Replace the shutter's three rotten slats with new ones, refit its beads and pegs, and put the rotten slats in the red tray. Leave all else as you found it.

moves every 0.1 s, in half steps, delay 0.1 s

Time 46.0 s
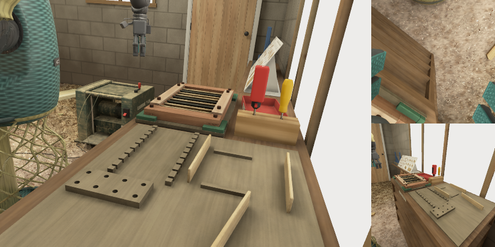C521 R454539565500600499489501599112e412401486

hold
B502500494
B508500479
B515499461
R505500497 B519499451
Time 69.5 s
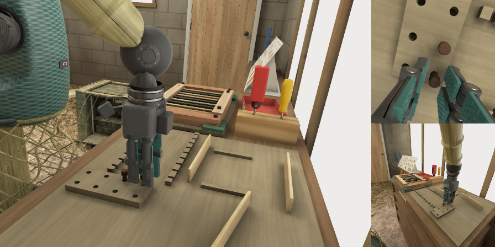C521 R489568366500600500527500596024e399431354

hold
hold
hold
hold
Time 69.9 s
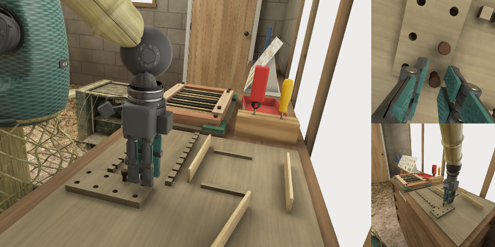C521 R489568366500600500527500596024e399431354

hold
hold
R499482503
R501464508500500500506
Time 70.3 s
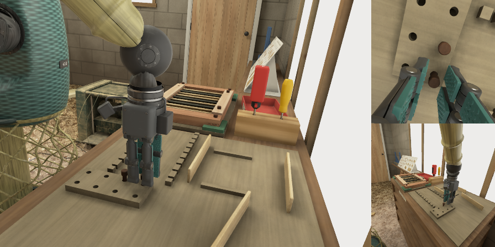C521 R489568366500600500527500596024e399431354

R513452536
R528452569e517472534
R540460598e540472546
R544472612e554474555
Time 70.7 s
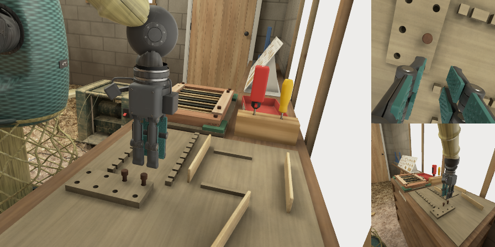C521 R492559373500600500527500596030e399427359

R546482615e563478560
R547488617e564482562
R547490619e565486565
R547490619e564488566
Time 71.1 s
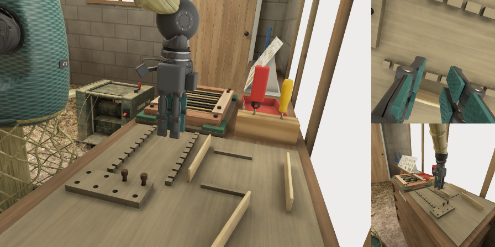C521 R501554398500600499527501596030e412421372

R547492619e564492568
R547494619e563494571
R547494619e560498572
R547492619e558502573
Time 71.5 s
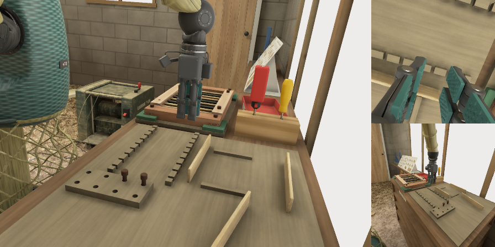C521 R511553423500600499527501596030e426419388

R548492616e556504574
R547492617e554506575
R547492619e552510575
R549492618e551514578
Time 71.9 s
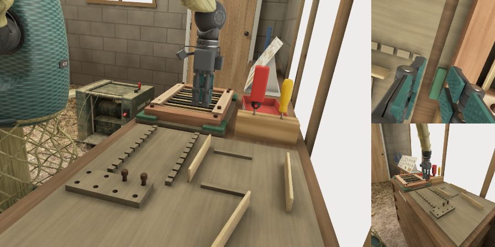C521 R521551449500600499527501596030e438419406

R549494618e548516580
R547494617e546518580
R547492617e543522579
R548492616e541526580
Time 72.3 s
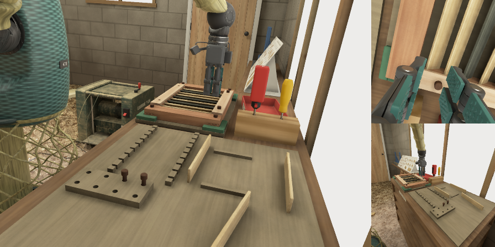C521 R532550475500600499527501596030e449422424

R548494616e540530583
R547494617e539532584
R547496617e537538584
R546498615e537544584
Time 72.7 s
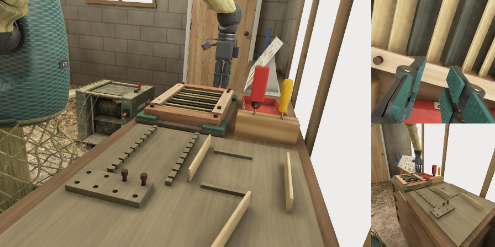C521 R542549500500600499527501596030e458429442

R547504613e536548583
R544508605e532550580
R534518588e527550567
R525526563
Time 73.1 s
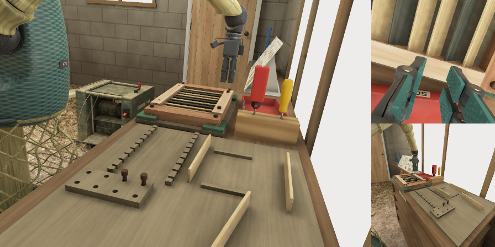C521 R552549525500600499527501596030e465439460

R516520532
R506506508
hold
hold
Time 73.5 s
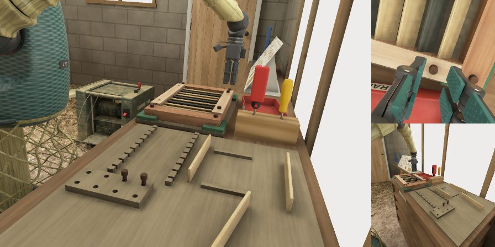C521 R555553534500600500527500596030e468445468

R500526500500500500494
R501550502
R501552502
R500534500
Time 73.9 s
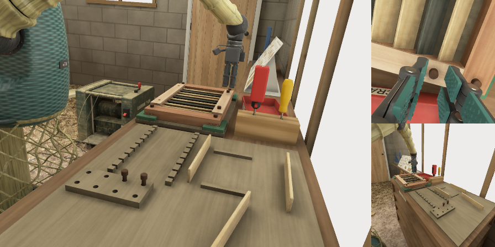C521 R555558534500600500527500596024e469448469

R499516498
R500506500
R500500500
R500500500500500500476
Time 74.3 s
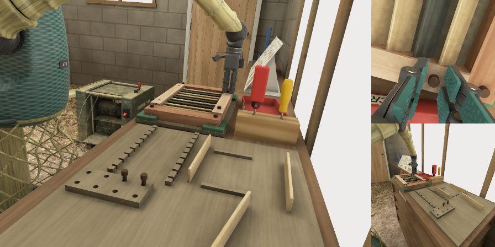C521 R556563534500600500527500596024e471450469

hold
hold
hold
R500498500
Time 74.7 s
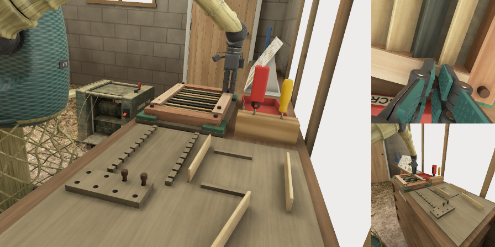C521 R555563534500600500527500596008e471450469

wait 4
R500496500
hold
hold
R500494500500454500500e511510476
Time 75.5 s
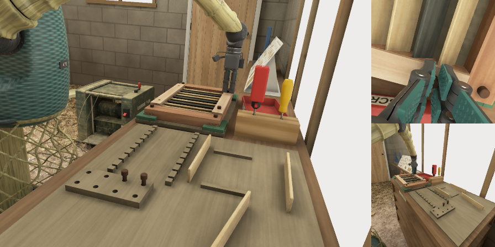C521 R555563534500600500527500596008e471450469

R500492500500408500500
R501490497502390499500
R499490498502388499500e520526452
R500492500500390500500e519530454
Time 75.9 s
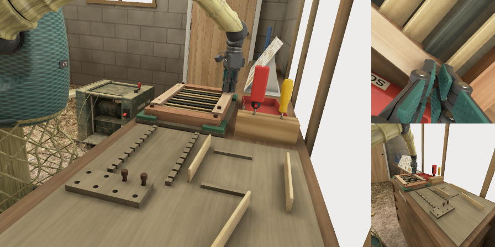C521 R555562534500600500472500596007e474453462

R500494500500390500500e518530462
R500494500500388500500
R499496498500388500500e515532465
R499496498500390500500
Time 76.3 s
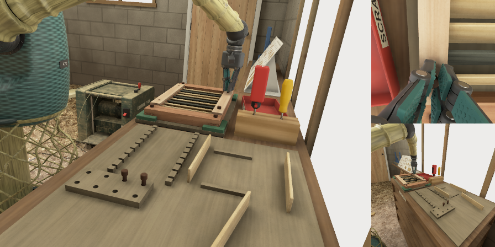C521 R555561534500600500410500544007e478459454

R501498497502406499500
R500498500500482500500e502504495
R500500500498566501500
R500498500497604499500e484468529
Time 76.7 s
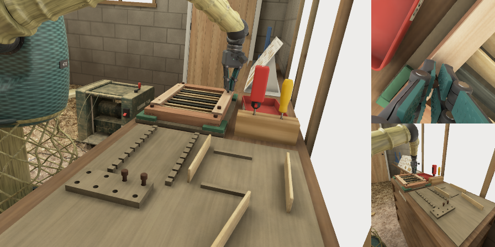C521 R555560534500600500400500491007e480464449

R500498500497612499500
R500498500500612500500
R500498500500612500500e483468536
R500496500498610501500
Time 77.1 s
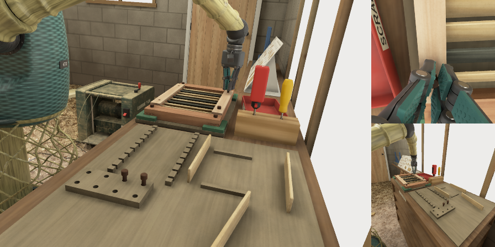C521 R555560534500600500425500566007e476457456

R500496500498612501500
R501496502499612498500e478470545
R501496502499602498500
R501498502500564500500
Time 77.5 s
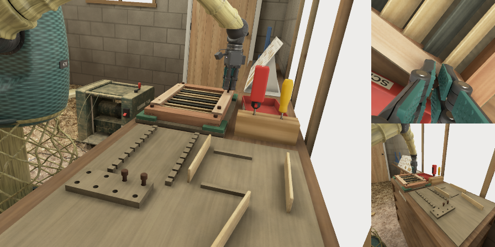C521 R555560534500600500499500600007e472451465

hold
hold
hold
R500474500
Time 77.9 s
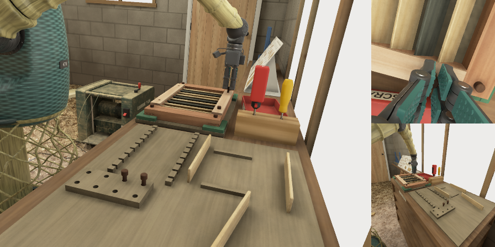C521 R555560534499600499527501596007e470449468

R498450494
R482442469
R465452439500500500500e470442441
R453466412e466436421
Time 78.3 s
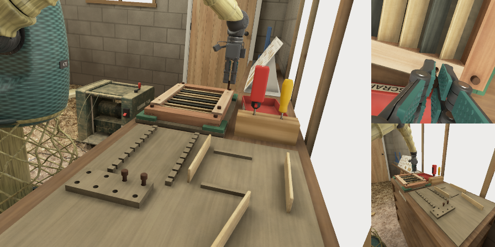C521 R554552531500600499527500596007e467443466

R446480397e461440416
R443490394e460446417
R441494395e458452418
R440498393e456458419
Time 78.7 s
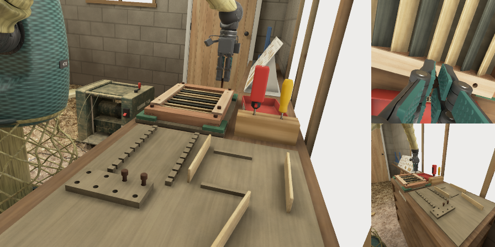C521 R543546510501600500527500596007e459429448

R440500393e456462419
R442500392e454466420
R442500392e452470420
R442502392e449474424
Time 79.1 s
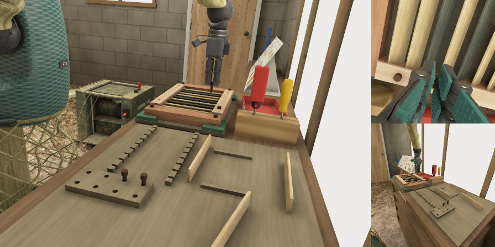C521 R530546487500600500527500596007e449420430

R443502394e448476425
R441502395e445480424
R442500392e443482424
R442500392e441486425
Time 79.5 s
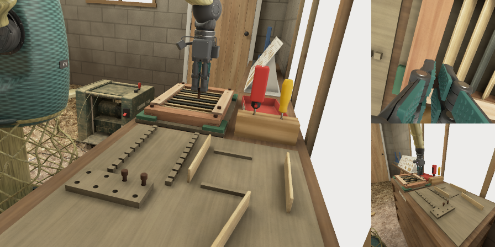C521 R518546464500600500527500596007e437415413

R443502394e439488426
R442502392e436492428
R442500392e432494429
R442500392e430498430
